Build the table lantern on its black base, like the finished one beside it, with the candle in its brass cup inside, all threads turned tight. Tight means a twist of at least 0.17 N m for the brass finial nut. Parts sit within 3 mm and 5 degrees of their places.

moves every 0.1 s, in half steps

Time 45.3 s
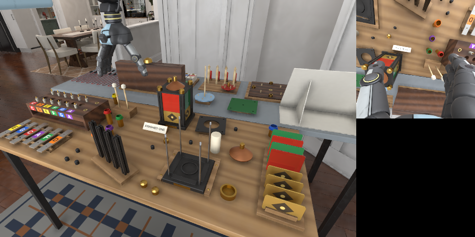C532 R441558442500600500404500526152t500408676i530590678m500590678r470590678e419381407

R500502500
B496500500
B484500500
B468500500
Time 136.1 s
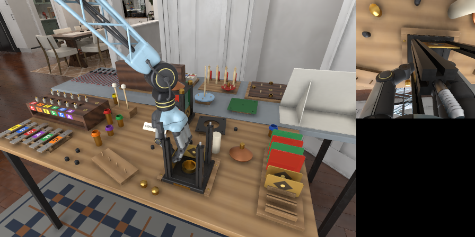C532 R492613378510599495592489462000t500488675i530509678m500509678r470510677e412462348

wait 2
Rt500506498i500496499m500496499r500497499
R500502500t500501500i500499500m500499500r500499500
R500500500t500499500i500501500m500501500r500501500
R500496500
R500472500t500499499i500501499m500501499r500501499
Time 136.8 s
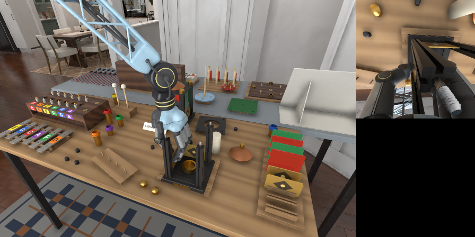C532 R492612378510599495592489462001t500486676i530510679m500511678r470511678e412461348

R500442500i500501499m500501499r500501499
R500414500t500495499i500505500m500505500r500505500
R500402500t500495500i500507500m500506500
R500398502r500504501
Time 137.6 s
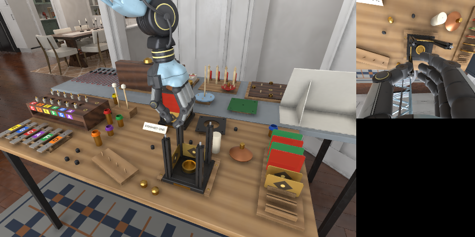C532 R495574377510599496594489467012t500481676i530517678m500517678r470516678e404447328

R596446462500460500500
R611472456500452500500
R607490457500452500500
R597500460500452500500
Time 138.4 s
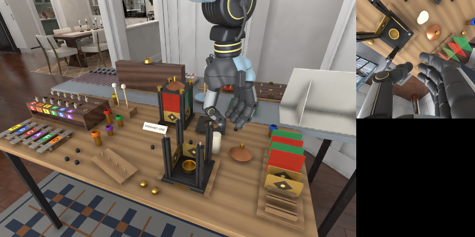C532 R532570362510599502595490528012t500481676i530517678m500517678r470517678e432445321

R588524465502450500500e572516498
R588526465502452498500e576518491
R588534465500452498500
R586540464500450500500
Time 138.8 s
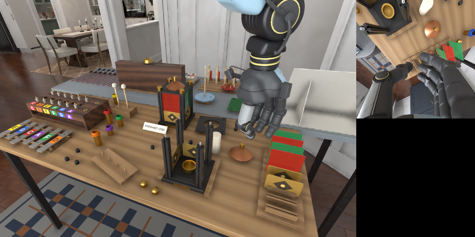C532 R552576354508599506578490562012t500481676i530517678m500517678r470517678e448449321

R588548463502450500500
R590562463502450498500
R586578466502452498500
R573594472500456498500
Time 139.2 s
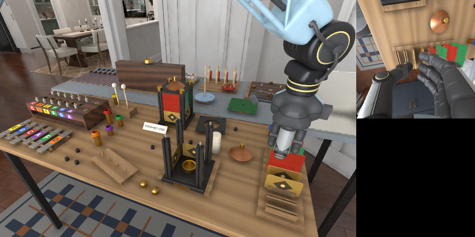C532 R567587348506599508556490582012t500481676i530517678m500517678r470517678e467458320

R553600478500464500500
R527588488502480500500
R510564497e527526508
R500532498e505510509
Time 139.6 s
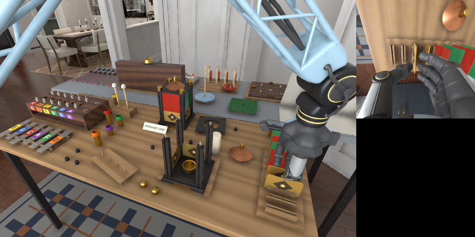C532 R574605345504599510542489590012t500481676i530517678m500517678r470517678e480467320

R498510500500500498500e497500505
hold
hold
R503522504
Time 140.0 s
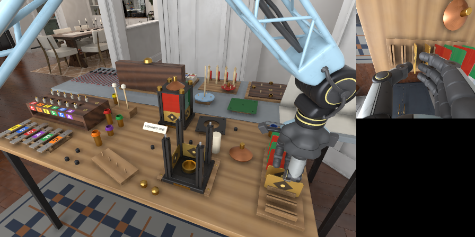C532 R574605345504599510541489590012t500481676i530517678m500517678r470517678e480467321

R505544503
R504556501
R502546500
R498526500
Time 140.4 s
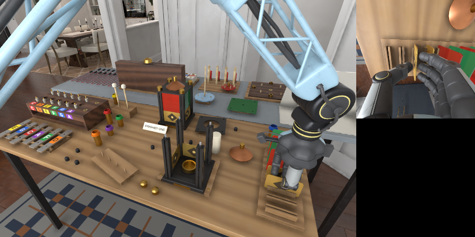C532 R575614345504599509541490590012t500481676i530517678m500517678r470517678e484472322

hold
R500502500
hold
hold
Rt500504500i500497500m500497500r500497500
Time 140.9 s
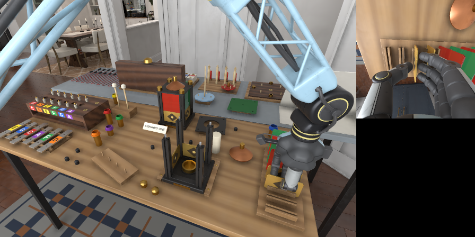C532 R575615345504599510541489590012t500481676i530517678m500517678r470517678e484472322

Rt500505500i500495500m500496500r500496500
Rt500505500m500496500r500495500
Rt500505500i500495500m500496500r500495500
Rt500505500i500495500m500496500r500495500
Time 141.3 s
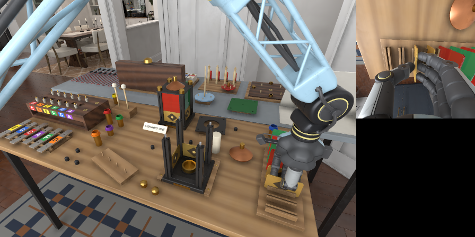C532 R575615345504599510541489590003t500486676i530512678m500512678r470512678e484472322

Rt500505500i500495500m500495500r500495500
Rt500500499i500500499m500495500r500500499
Rt500511495i500495498m500496498r500495498
Rt500521489i500489495m500491495r500489495
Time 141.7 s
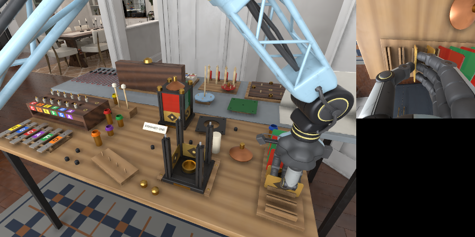C532 R575615345504599510541489590000t500487676i530510678m500510678r470510678e484472322

Rt500529483i500485493m500487493r500485493
Rt500528484
R500496500
R500470500m500487494
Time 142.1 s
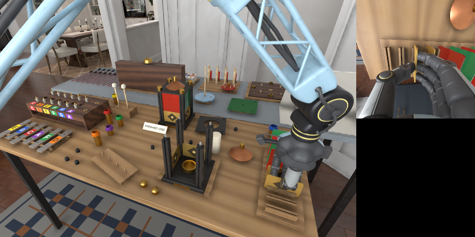C532 R575615345504599510541489590000t500489675i530509677m500509677r470509677e484472322

R496438501
R484402504
R467382507
R445376512500498500500e412426480
